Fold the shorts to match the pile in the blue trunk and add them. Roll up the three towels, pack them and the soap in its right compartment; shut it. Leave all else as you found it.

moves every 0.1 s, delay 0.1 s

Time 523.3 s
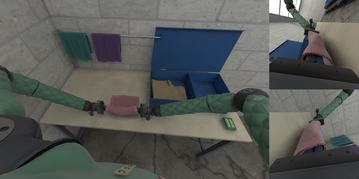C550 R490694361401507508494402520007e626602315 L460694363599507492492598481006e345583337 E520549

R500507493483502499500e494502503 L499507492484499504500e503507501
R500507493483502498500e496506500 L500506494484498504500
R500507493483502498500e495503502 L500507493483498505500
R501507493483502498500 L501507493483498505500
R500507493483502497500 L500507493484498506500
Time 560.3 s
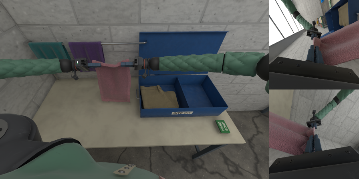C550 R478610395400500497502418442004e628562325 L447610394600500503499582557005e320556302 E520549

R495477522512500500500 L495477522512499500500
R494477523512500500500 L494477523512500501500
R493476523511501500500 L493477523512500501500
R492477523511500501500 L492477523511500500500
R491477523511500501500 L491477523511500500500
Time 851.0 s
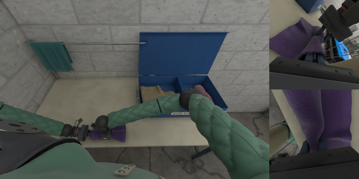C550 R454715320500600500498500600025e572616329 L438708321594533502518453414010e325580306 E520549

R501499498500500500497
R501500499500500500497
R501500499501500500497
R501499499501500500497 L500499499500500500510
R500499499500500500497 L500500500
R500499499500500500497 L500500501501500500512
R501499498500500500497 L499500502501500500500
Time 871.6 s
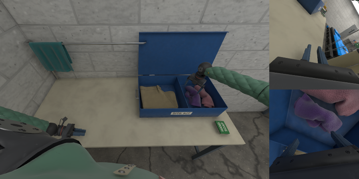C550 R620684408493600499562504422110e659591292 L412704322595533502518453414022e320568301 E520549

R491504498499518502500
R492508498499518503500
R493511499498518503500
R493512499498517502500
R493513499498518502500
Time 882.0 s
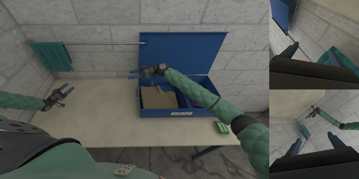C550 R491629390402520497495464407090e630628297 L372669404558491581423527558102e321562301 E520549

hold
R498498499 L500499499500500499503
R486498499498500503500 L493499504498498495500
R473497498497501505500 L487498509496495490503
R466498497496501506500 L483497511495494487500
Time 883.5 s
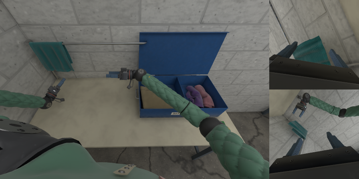C550 R454628392400495500503449414084e598643302 L352668418534480592441571538110e322568304 E520549

R469498505496502506500 L481495511499496487500
R468498505496502506500 L481496510499496487500
R469497506495502506497 L481496510500496487500
R468498507495502506500e453507502 L481496510501496486500
R469499507495502505500e453507500 L481495510501496486500
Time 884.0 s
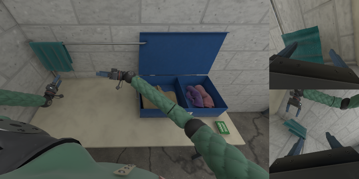C550 R437628395401484503506442419078e580648303 L342667424522475594458585532110e324572305 E520549

R468498507495502506500e452504501 L480495510501496487500
R470498508495502506496e453502501 L479495510502496487500
R470498508495502506500 L480495510502496487500
R471498507495502505500 L481495509502497488500
R482498504e476490509 L488496505502498493500
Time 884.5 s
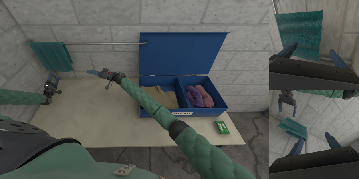C550 R420628400404475508510436424074e560651302 L332666430509469595477592532110e326576307 E520549

Re498484516 L496497501501499497500
Re509481520
Re509480520
Re506479519
Re504478519
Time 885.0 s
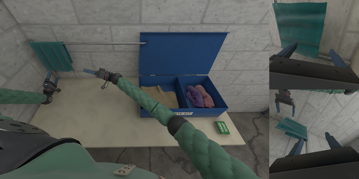C550 R416628401404473510511434426074e561646307 L329666432505467594483593533110e326578307 E520549

Re503479518 L500499498
R499498499500500500497e501480517
R490498502498501502497e485486512 L494497502501499496500
R479497506497501504496 L485495506502498491500
R470498508496501506500 L479495509503497488500
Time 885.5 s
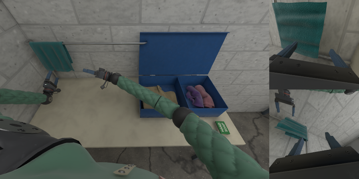C550 R414628402405472511511434426071e565637314 L327666432504467594485593533110e326578307 E520549

R469498509495501506500 L478496509504497488500
R478499505496501504500 L486497506503498492500
L494496502
hold
hold
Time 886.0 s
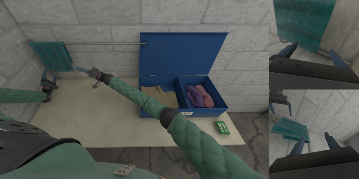C550 R403629405407466514515430430070e550638313 L320665436495463593498593537110e329582308 E520549

hold
hold
R498498498
R498498498
hold
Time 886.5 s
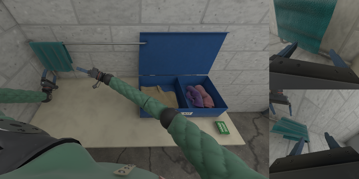C550 R402628405407466514515430430070e549638313 L319665436495463593498593537110e328582309 E520549

hold
hold
hold
Re494487510
R500498498e498479516
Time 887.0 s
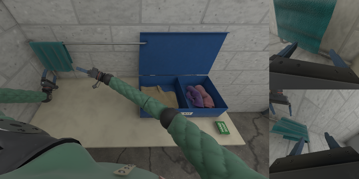C550 R402628405407466514515430430070e549638313 L319665436495463593498593537110e328582308 E520549

Re500475519
Re498476517
Re497475517
Re496474517
Re495473516
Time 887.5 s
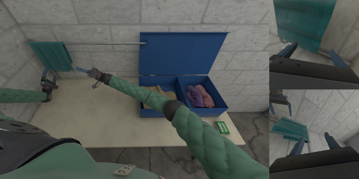C550 R402628405407466514515430430070e554628321 L319665436495463593498593537110e328582308 E520549

Re493472516
Re491471516
Re490471515
Re488471514
Re486469514
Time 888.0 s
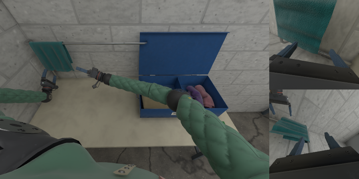C550 R402628405407466514515430430070e557616328 L319665436495463593498593537110e328582308 E520549

Re484469514
Re482469513
Re481471511
hold
R501499498
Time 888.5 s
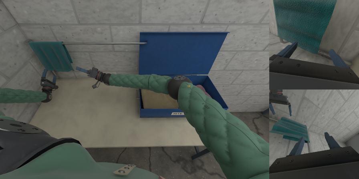C550 R402628405407465514515430430070e555600335 L319665436495463593498593537110e328582308 E520549

hold
hold
hold
hold
R502499498 L503498500
R504499499500501500500 L505498501 B500500502
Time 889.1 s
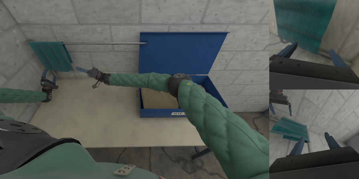C550 R402628405407466514515430430070e555599336 L319665436495463593498593537110e328582308 E520549

R506498500 L507497503 B500500504
R508498501500501500500e492498500 L509497504500501500500e508512509 B500501505
R510498502500501500500 L511498506 B500501506
R512499503500502500500 L514498508500502500500 B500501507
R513499503 L516499508500502500500 B500500509
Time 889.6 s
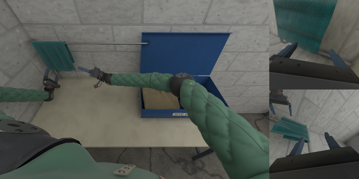C550 R406628407407466516514430430070e558598336 L323665439496463593498593537110e329583310 E520549

R516498504500502500500 L518497510500502500500 B500501510
R518498505501502500500 L520497511500502500500 B500501511
R520499505500503500500 L522497513500503500500 B500501512
R521498505500503500500 L525498514500503500500 B500501514
R523498506500503500500 L527498515501503500500 B500502516
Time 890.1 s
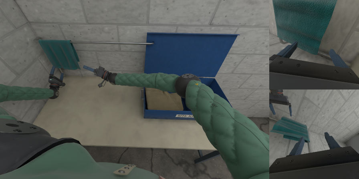C550 R414628410408466520511430430070e565599335 L333665446500463593500593537110e331586313 E520549

R524498506500503500500e507499500 L529498515501504500500 B500502516
R526499507500504500500e508500500 L530498517500504500500 B500501517
R528498507500504500500 L533498517500504500500 B500501518
R530498506500504500500 L535497517500504500500 B501502519
R531498507501504500500 L536497518500504500500e518518518 B501502520
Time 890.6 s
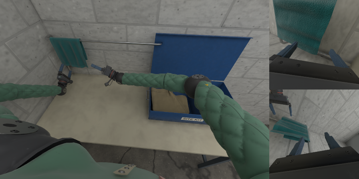C550 R427628414409466526506430429070e576599334 L349665455506462592503593538110e335591317 E520549

R533499508501504500500 L539498519500504500500 B500502521
R533499507500504501500 L541498519500505500500 B500502522
R535498506500505500500e516501496 L543497518500505500500 B500502523
R535498505500505500500e517500496 L543498518500505501500 B500502524
R538497506500505500500e519500495 L545498518500505500500 B500502524
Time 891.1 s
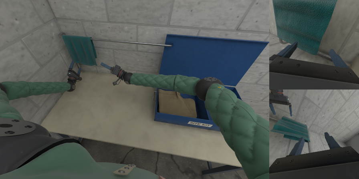C550 R444628418412466533500430428070e589601331 L369665465513463592506593537110e341597324 E520549

R538499504500504500500e518503494 L546498517500505500500 B500502524
R539498505500505500500e518502494 L548497517500505500500 B500502525
R540499504500505500500e519502493 L549498517500505500500 B500503525
R539498503500505500500e520502492 L549498516500505500500 B501503525
R541497503501505501500e520502491 L551497516500505500500 B501502526
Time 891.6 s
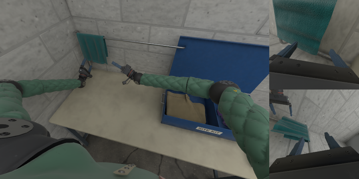C550 R463628422415466540494430429070e604602326 L393665475521462590509593536110e350603332 E520549

R541498502501505501500e519502491 L551498515500505500500 B500502527
R542499501500505500500e520502490 L552498513500506500500 B500503526
R540498500500505500500e520501490 L551497511500506500500 B500503526
R540498499500506500500e519501490 L551497511500505500500 B500502526
R541498499500506500500 L553498511500505501500 B500502526
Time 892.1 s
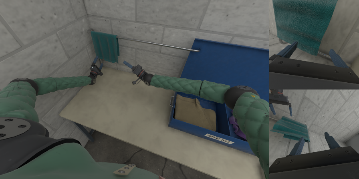C550 R484628423419466548488430429070e619602318 L419665483530463588513593535110e361609340 E520549

R541498498500505500500 L553497510500505500500 B500502526
R542499497500505500500 L553499508500505500500 B500502526
R539499496500505500500 L551499507500506500500e538512521 B500502525
R538498496501505500500 L549497506501505500500e538509521 B501503524
R538498496501505501500 L550497505500505500500 B500503525
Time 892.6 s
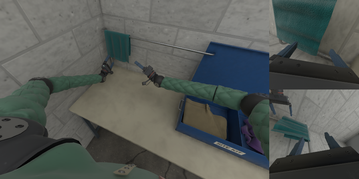C550 R504628423424466556481430431070e632604309 L445665489538463585515593534110e374614348 E520549

R538499495500505500500e516500488 L549498504500505500500 B500502524
R536498494500505500500e516497488 L547498503500505500500 B500502524
R535496493500504500500 L547497502500505500500 B501502522
R535499493500504500500 L546498502500504500500 B500502522
R533499493500504500500 L543498501500504500500 B500502521
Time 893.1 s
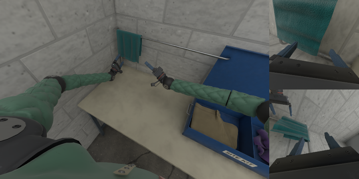C550 R523628421429466562475430433070e644603300 L469665491545462581519593533110e387617354 E520549

R530499493501504501500e511500490 L541498499500504500500e536506514 B500502521
R529498493501504500500 L538497499500504500500 B500502519
R528498493500504500500 L537498499500504500500 B500501518
R527498492500504500500 L536498498500504501500 B500501517
R525498492500503500500 L533498497500503501500 B500502516
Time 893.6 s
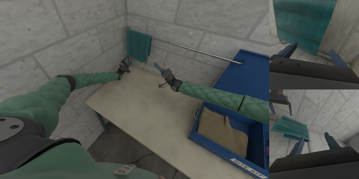C550 R538628418434466567470430435070e652603290 L489665492551462577521593531110e399619359 E520549

R522498493500503500500e506497494 L531497497500503500500 B500502515
R520498493 L527498498 B500501514
R519499493500502500500 L526498498500502500500 B500501513
R518499494500503500500 L524499496500502500500 B501501511
R515498494 L521498496500502500500e528501508 B501501510
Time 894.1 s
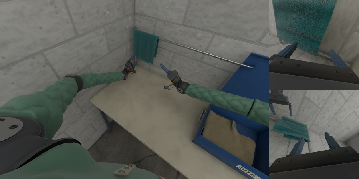C550 R549628415437466570467430437070e658602284 L504665492554462575522593530110e408621361 E520549

R513498495501502501500 L518498497500502500500 B500501509
R512499495 L515497498 B500501508
R508499495500501500500 L512498497500501500500 B500500506
R507497496 L510498497500501500500 B500500504
R505498497500501500500 L507498497 B500500503
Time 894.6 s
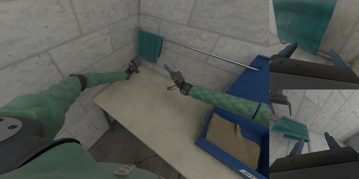C550 R554628414439466571466430437070e661603280 L512665491556462574523593530110e413621362 E520549

R504499498 L505497498
hold
hold
R500498498
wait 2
L500497498
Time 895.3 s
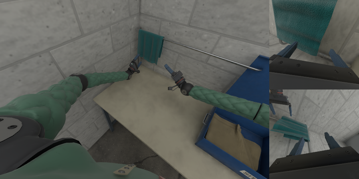C550 R555628413439466572465430437070e661603279 L513665491557462573523593530110e414621363 E520549

R500500498
R500503498e495505506 L500497498e512505503
R500507498e496509507 Le509508503
R500511499e496513507 L500497498e506510504
R501513499e496515506 Le505511504
R500515499e496518506 Le504513504
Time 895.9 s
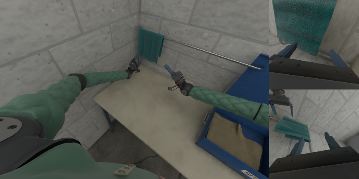C550 R555628413439466572465430437070e661603279 L513661491557462573523593530110e411620363 E520549

R500518498e496520506 L501498498e503515504
R500518498e496521506 Le502515504
R501518498e496521506 Le502515504
R501518499e496521506 Le503515504
R500517499e495520506 Le504514504
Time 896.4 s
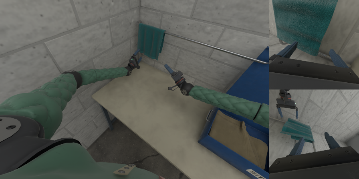C550 R555628413439466572465430437070e661603279 L513651491556463574523593530110e406616364 E520549

R500516498e495518506 Le505513504
R500513498e496515506 L501498498e506512504
R501510498e496511506 L501499498e508510504
R501506499e496508506 L500499498e509507503
hold
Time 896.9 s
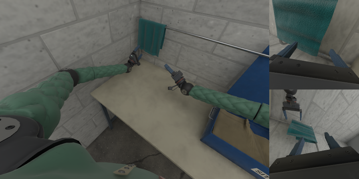C550 R555628413439466572465430437070e661603279 L513642491556462573523593530110e402613364 E520549

hold
hold
R495507515500502500500 L501497499
R491515532500504501500 L502495501
R487519541499505501500 L502495502
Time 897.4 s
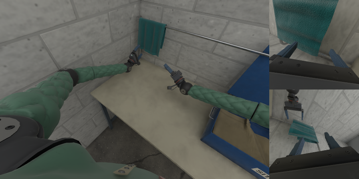C550 R554630418441466573464430438070e660604281 L513641492556462573523593530110e402613365 E520549

R488520540499505501500e463516533 L502495502
R488519539499505501500e461514534 L502494501
R489517539499506501500e459514533 L503492501
R489517540499506501500 L503492500500501500500
R489518540499505501500 L503493501
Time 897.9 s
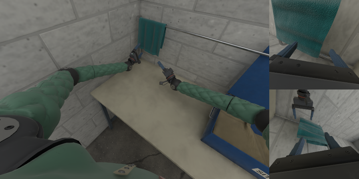C550 R548640439448466578460429442070e643612295 L515639493557462573523593530110e403612365 E520549

R489519540499505501500 L503494501
R489519540499506501500 L503494501
R489516538499505501500e445508532 L502493501
R489512537499505501500e444503532 L502493501
R490504534 L503493501
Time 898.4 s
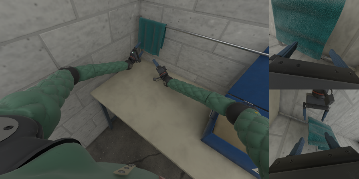C550 R543650460455466582457428446070e622618308 L516637494557462573523593529110e404611365 E520549

R491499529500502501500 L503494501
R494492525 L503493501
R496490521 L504493501
R500488517499501500500 L505493502
R502488513 L506493504
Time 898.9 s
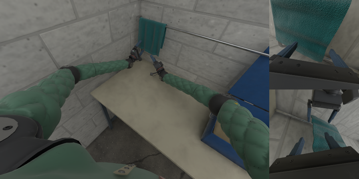C550 R539649475457465583456427447070e604615318 L517635496557462573523593529110e406610366 E520549

R506488509 L506493505
R507487507 L507492505
R508487506 L506492505
R507488505 L506493504
R505492503 L504495502
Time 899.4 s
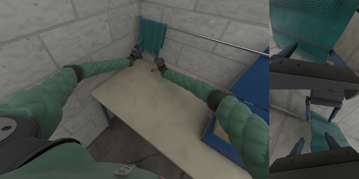C550 R542643481458466584456427448070e602611322 L520632499557462573523593529110e409609368 E520549

hold
hold
hold
hold
hold
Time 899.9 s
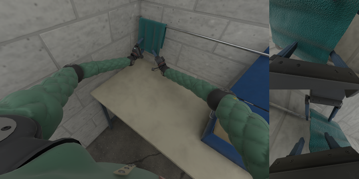C550 R543642482458466584456427448070e601610322 L521631500557462573523593529110e411609368 E520549

hold
L501498498
hold
R500498497
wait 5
L501493498
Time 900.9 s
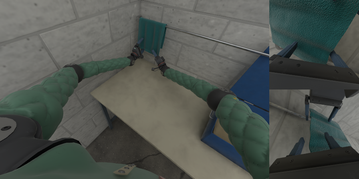C550 R543642481458466584456427448070e601610322 L521631500557462573523593529110e411609368 E520549

L502488499
R501498498 L501485498
R501497498 L499487495e506493505
L497488494e504494504
R501498498 L497487494
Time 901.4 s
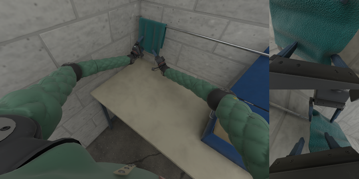C550 R543642482458466584456427448070e601610322 L521627500557463573523593529110e409607368 E520549

R501498498 L497487494
R501497498500500500494 L498489495500501500494
Re480497508 L500495497
R501498497500500500494 L501502499501500501494
L502507500501500501494
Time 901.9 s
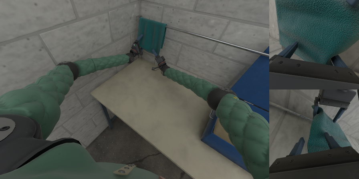C550 R543641482458466584456427448070e602610323 L520623498558463573524593529104e405605368 E520549

L503508501500500500494
R500499497500500500494 L503507500500500499494
L503507500500500500494
R500498497500500500494 L502506500500500500494
L502506500500500500494
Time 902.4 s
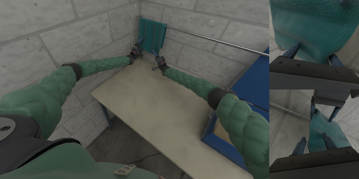C550 R543642482457466584456427448052e601609323 L521628500558462572523593529088e408607368 E520549

R501498497500500500494 L502507500500500500494
L503507500500500500494
R501499497500500500494 L503507500500499500494
L502507500500499500494
R500498497500500501494 L501503500500500500494
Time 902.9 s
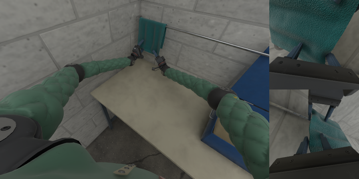C550 R544642482457466584456427448040e602609323 L521632501557462573523593530074e412608368 E520549

L501500499500500500494
R500498497500500500494 L500498498500500500494
L500498497500500500494
R500499498500501500494 L500498498500500500494
R500499498 L501498498500500500494
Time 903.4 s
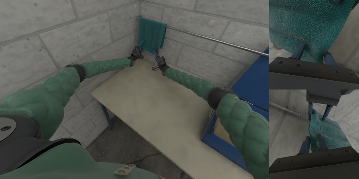C550 R543641482457466584456427448022e602609323 L521633501558462572524593530058e413609369 E520549

R500499497500500500494 L501499498500500500494
L501498498500500500494
R501498497500500500494 L501498498500500501494
R501498497 L500498498500500501494
R501498497500500500496 L500498498500500500494
